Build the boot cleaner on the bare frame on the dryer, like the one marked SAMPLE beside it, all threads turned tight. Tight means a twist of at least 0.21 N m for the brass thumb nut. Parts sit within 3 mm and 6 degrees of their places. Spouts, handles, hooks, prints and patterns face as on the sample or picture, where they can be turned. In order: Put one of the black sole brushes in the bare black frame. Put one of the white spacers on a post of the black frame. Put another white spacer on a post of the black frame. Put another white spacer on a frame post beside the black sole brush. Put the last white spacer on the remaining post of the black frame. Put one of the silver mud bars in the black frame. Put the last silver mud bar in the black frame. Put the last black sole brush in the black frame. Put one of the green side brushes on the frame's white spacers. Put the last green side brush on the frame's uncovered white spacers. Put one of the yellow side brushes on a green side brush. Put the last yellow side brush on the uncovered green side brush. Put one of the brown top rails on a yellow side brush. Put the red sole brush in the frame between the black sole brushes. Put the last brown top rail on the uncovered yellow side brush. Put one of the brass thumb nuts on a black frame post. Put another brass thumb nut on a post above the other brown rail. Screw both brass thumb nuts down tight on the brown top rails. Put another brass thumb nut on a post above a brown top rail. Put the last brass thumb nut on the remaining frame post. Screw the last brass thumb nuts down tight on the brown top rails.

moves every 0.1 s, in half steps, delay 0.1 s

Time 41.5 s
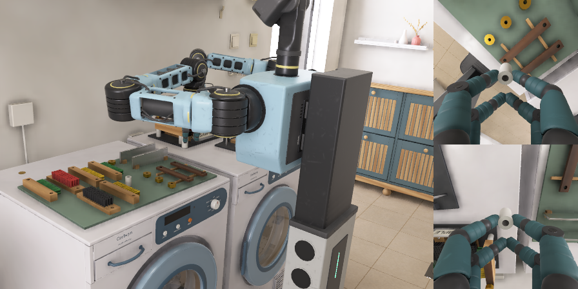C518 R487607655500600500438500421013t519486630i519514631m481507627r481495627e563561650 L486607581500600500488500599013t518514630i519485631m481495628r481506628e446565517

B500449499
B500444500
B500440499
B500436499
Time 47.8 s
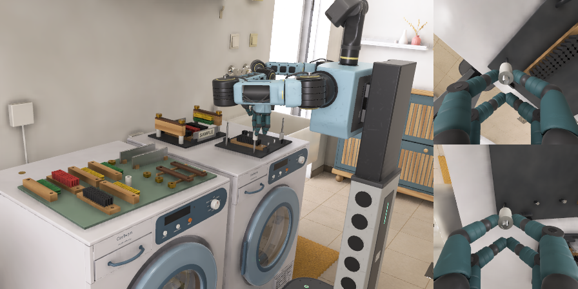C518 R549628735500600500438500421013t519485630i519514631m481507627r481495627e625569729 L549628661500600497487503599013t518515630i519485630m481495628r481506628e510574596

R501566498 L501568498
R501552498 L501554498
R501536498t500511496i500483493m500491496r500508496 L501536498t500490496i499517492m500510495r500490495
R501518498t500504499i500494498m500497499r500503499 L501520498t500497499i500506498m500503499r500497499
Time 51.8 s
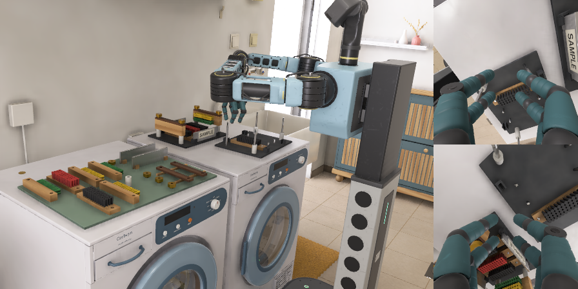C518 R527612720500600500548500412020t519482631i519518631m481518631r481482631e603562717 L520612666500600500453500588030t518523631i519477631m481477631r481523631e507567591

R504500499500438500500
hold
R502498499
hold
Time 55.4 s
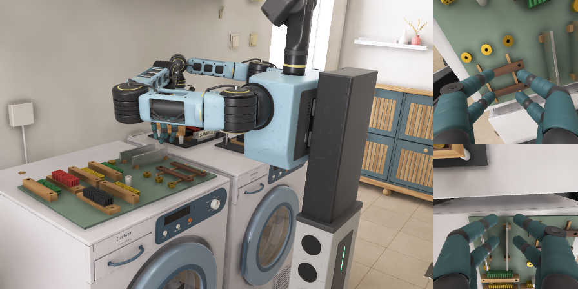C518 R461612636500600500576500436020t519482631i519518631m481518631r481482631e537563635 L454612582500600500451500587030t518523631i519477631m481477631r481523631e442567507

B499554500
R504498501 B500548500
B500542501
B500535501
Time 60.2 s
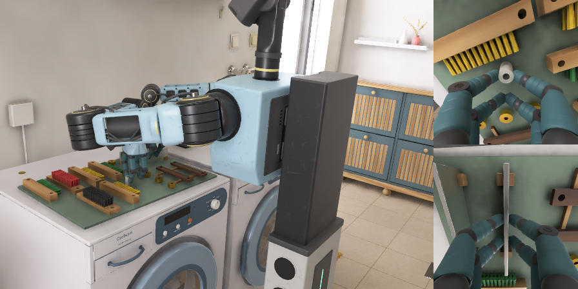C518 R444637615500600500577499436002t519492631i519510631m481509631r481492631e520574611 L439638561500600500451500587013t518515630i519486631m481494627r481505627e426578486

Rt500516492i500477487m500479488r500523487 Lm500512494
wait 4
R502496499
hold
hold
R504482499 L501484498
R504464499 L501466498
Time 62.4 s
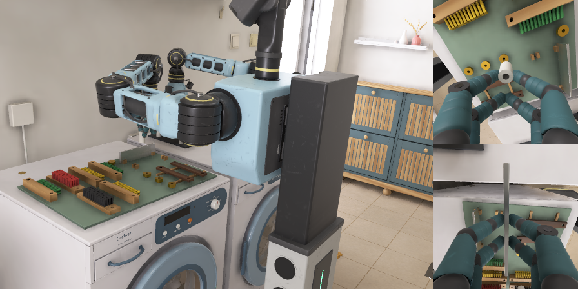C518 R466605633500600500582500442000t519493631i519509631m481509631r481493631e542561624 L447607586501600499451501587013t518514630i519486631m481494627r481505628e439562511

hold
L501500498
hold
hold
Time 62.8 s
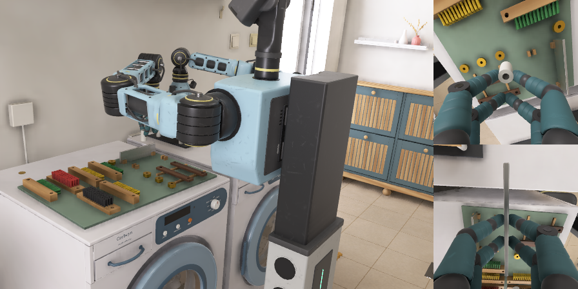C518 R468605634500600500582499443000t519493631i519509631m481509631r481493631e543561624 L447607588500600500451500587013t518514630i519486631m481494627r481505628e440562512

hold
hold
R500496494 L500500494
hold
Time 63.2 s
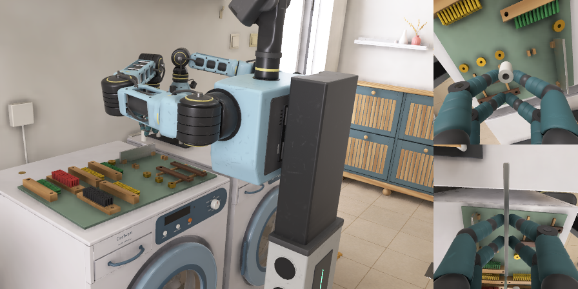C518 R468606634500600500582499443000t519493631i519509631m481509631r481493631e543561624 L447607588500600500451500587013t518514630i519486631m481494627r481505628e439562512

hold
L501498496
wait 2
B500498500
B500493500
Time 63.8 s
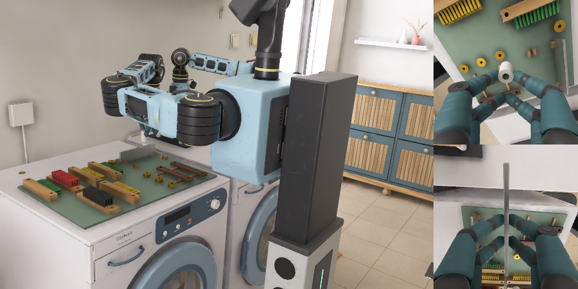C518 R468606634500600500582499443000t519493631i519509631m481509631r481493631e543561624 L447607588500600500451500587013t518514630i519486631m481494627r481505628e439562512

B500486500
B500479500
B500472500
R504498501 B500465500
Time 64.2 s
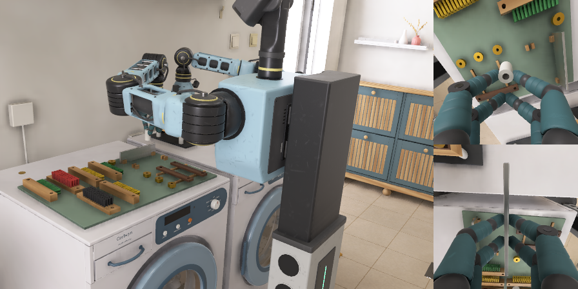C518 R472605640501600500582499443000t519493631i519509631m481509631r481493631e548561630 L451607593500600500451500587013t518514630i519486631m481494627r481505628e444562518

B500458500
B500452500
B500447500
B500443500
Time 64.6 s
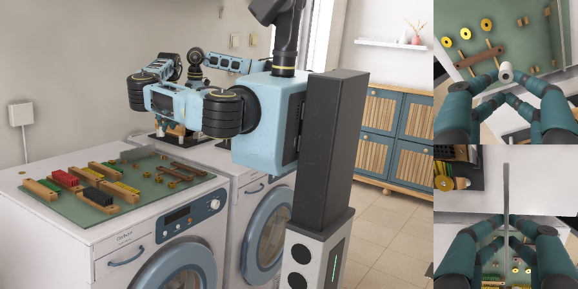C518 R484606655501600500582499443000t519493631i519509631m481509631r481493631e560561645 L463607609500600500451500587013t518514630i519486631m481494627r481505628e456562533

B500440499
B500437499
B499435500
B499433500
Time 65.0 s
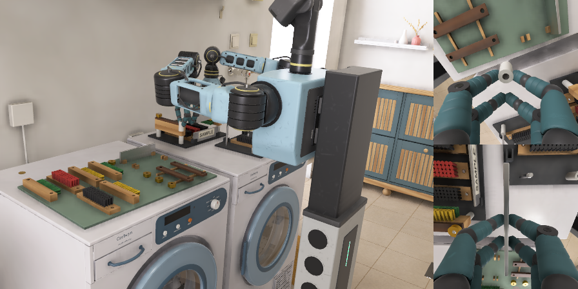C518 R500606675500600500582499443000t519493631i519509631m481509631r481493631e576561666 L479607629500600500451500587013t518514630i519486631m481494627r481505628e472562553

B500433500
L501498496 B500433500
B500435500
B500437500
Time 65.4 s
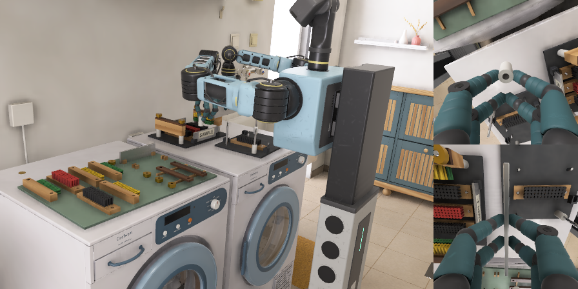C518 R518606697500600499582499443000t519493631i519509631m481509631r481493631e593561687 L497607651500600500451500587013t518514630i519486631m481494627r481505628e489562575

Rt500514493m500479488 B500440500
B500444500
B500449500
B500454500
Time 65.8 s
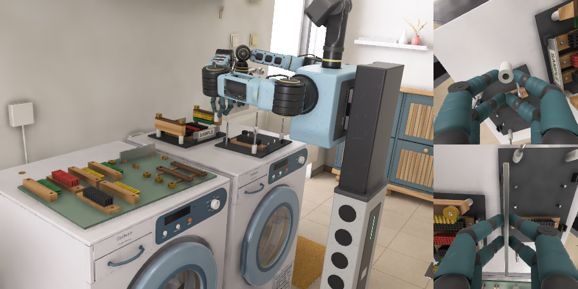C518 R534606718500600499582499443000t519493631i519509631m481509631r481493631e607561706 L513607671500600500451500587013t518514630i519486631m481494627r481505628e503562593

B500459500
B500466500
B500473499
B500480499
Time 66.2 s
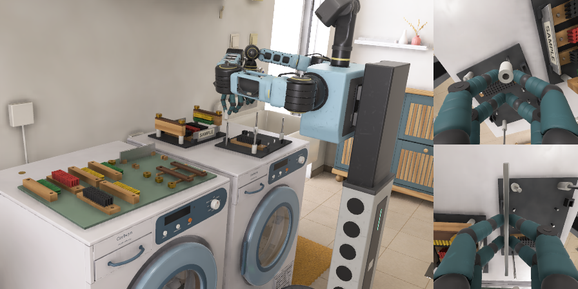C518 R541606727500600499582499443000t519493631i519509631m481509631r481493631e616561717 L520607681500600500451500587013t518514630i519486631m481494627r481505628e512562605

Lt500487495i500523489 B500487500
hold
hold
hold
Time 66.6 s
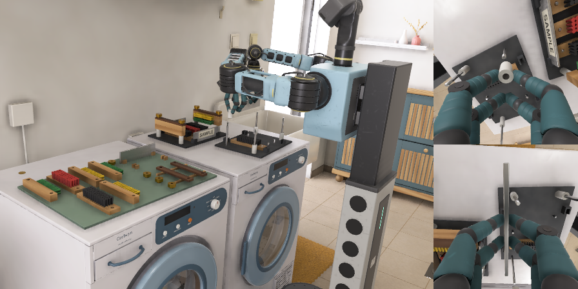C518 R543606730500600500582499443000t519493631i519509631m481509631r481493631e618561720 L522607684500600500451500587013t518515630i519486631m481494627r481505628e514562607

L495500491 B500500500
L492504488
L490512486498498499500
L489520484497498497500
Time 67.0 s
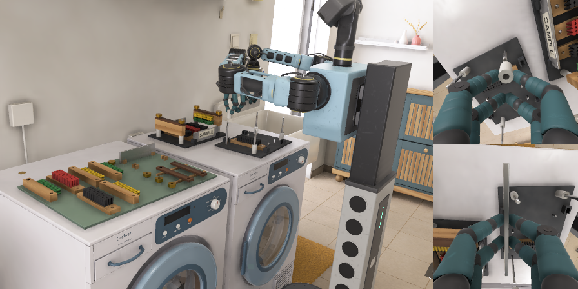C518 R543606730500600500582499443000t519493631i519509631m481509631r481493631e619561720 L521608683500600500451500587013t518515630i519486631m481494627r481505628e514563606

L492518488
hold
hold
L501500496
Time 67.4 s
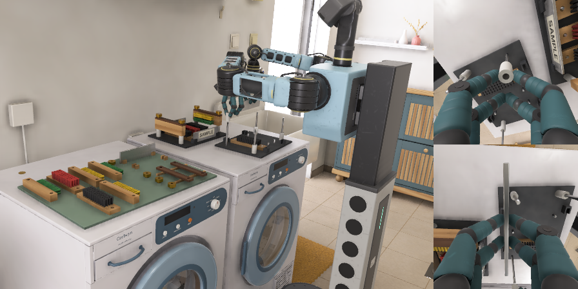C518 R543606730500600500582499443000t519493631i519509631m481509631r481493631e619561720 L520611681502600499451502587013t518515630i519486631m481494627r481505628e513564606

hold
hold
L501500498502500501500
L503502497
L503506497503500503500
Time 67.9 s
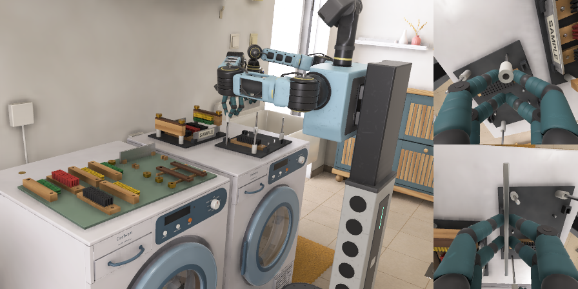C518 R543606730500600500582499443000t519493631i519509631m481509631r481493631e619561720 L520611681501600499451502587013t518515630i519486631m481494627r481505628e513564606

Rm500478487r500521488 L503508497
L503514497
L501520498
L501524496
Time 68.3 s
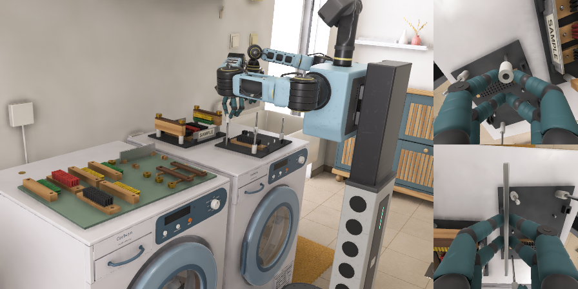C518 R543606730500600500582499443000t519493631i519509631m481509631r481492631e619561720 L521613682500600500451500587013t518515630i519486631m481494627r481505628e513565605

L501526496
L501524496
L501518496
L501512496
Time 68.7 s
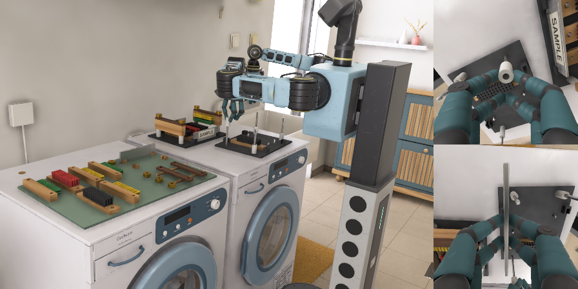C518 R543606730500600500582499443000t519493631i519509631m481509631r481492631e619561720 L520617682500600500451500587013t518515630i519486631m481494627r481505628e513567605

hold
hold
hold
hold
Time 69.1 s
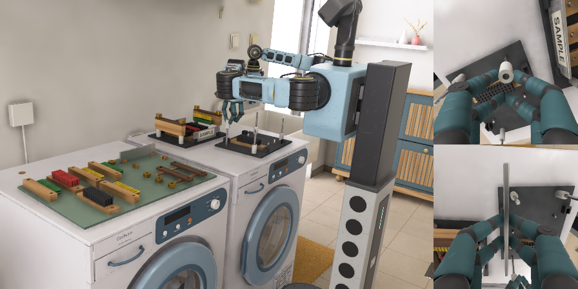C518 R543606730500600500582499443000t519493631i519509631m481509631r481492631e619561720 L520618682500600500451500587013t518515630i519486631m481494627r481505628e513568605

L501504498
L501514496
L501530496
L501546496
L499562496
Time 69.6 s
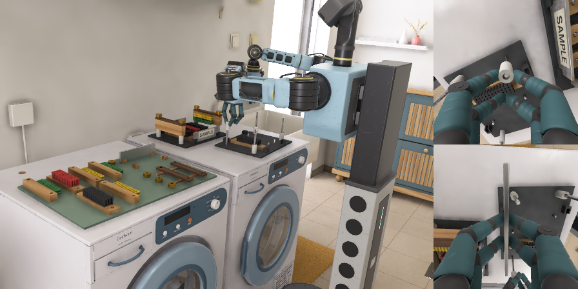C518 R543606730500600500582499443000t519493631i519509631m481509631r481492631e619561720 L521622682500600500451500587013t518515630i519486631m481494627r481505628e513569605

L501572496
L501574496
L501568496
L501552496
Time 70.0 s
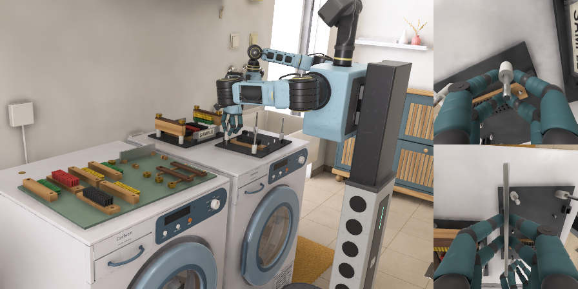C518 R543606730500600500582499443000t519493631i519509631m481509631r481492631e619561720 L520635682500600500451500587013t518515630i519486631m481494627r481505628e513575605

L501536498t500490496i500517492m500509495r500491495
L501518498t500496499i500506498m500503499r500497499
Lt500501500i500499500m500499500r500501500
Lt500503500i500497500m500497500r500503500
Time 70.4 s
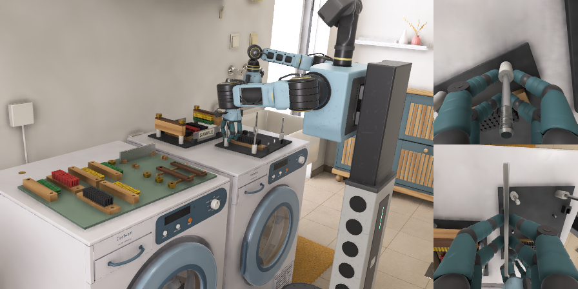C518 R543606730500600500582499443000t519493631i519509631m481509631r481492631e619561720 L520638682500600500451500587016t518516630i519484631m481493628r481507628e514577605

Lt500505500i500495500m500495500r500505500
Lt500507500i500493500m500490502r500511502
Lt500505500i500495500m500489502r500512502
L501498496t500502500m500491502r500510502
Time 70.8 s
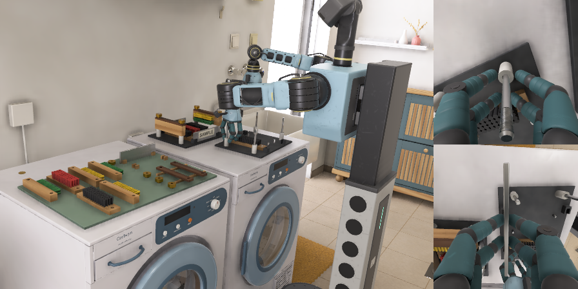C518 R543606730500600500582499443000t519493631i519509631m481509631r481492631e619561720 L520639682500600500451500587028t518522630i519479631m481485629r481515629e514577605

Lm500494502
Lm500496501r500504501
Lr500502501
Lt500500501
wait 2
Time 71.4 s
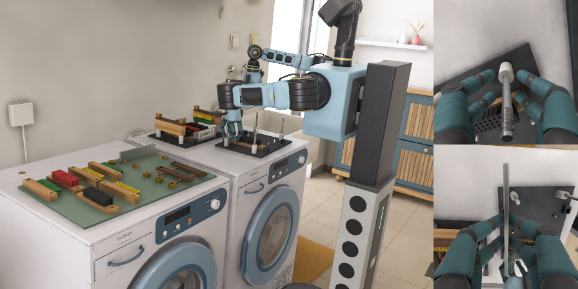C518 R543606730500600500582499443000t519493631i519509631m481509631r481492631e619561720 L520639682500600500451500587029t518522631i519478631m481478631r481522631e514577605

hold
L501484496
L501466496
L501434496
L501410496t500505500i500494500m500494501r500506500
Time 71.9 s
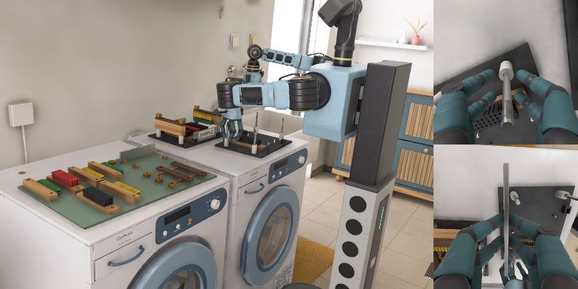C518 R543606730500600500582499443000t519493631i519509631m481509631r481492631e619561720 L520634682500600500451500587029t518522631i519478631m481478631r481522631e513575605

R500496494 L500390494t500507500i500493500m500492501r500508500
R494496487 L501388487500504500500m500493500
R476496465 L498404465500514500500
R456496442 L497428440500526500500
